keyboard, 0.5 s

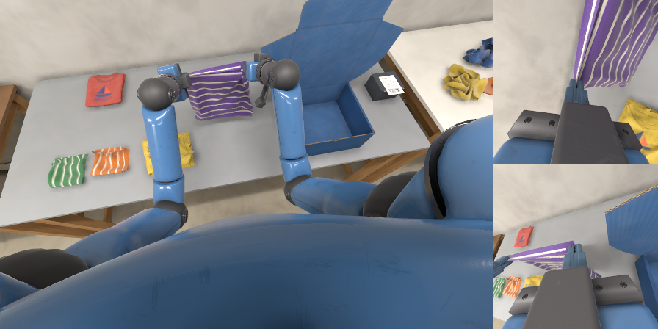R 2 486 568, -42 53 74, 91 25 33, 2. L -207 485 525, 2 54 84, 17 83 -54, 2. Base. Camera 1594, 0 92 40, 100 0 0

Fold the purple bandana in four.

R> z2
